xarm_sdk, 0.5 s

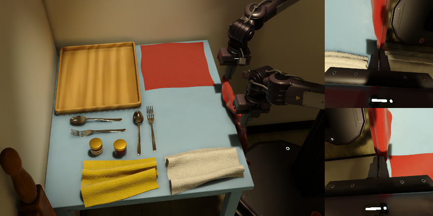R 324 -163 72, 8 0 -100, 100 0 8, 2. L 326 69 72, 8 0 -100, -100 0 -8, 2. Base. Camera 698 810 1039, -8 -65 -75, -99 12 0
right.set_servo_cartesian([324.5, -162.8, 72.0, 175.1, -0.1, 90.0])
right.set_gripper_position(14)
left.set_servo_cartesian([325.5, 69.3, 71.8, -175.2, -0.2, -90.3])
left.set_gripper_position(16)
base.move(0.0, 0.0, 0.0)

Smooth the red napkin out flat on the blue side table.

right.set_servo_cartesian([323.6, -163.1, 72.3, 175.0, 0.0, 90.0])
right.set_gripper_position(22)
left.set_servo_cartesian([324.6, 69.3, 72.2, -175.0, -0.1, -90.3])
left.set_gripper_position(23)
base.move(58.5, 0.0, 0.0)
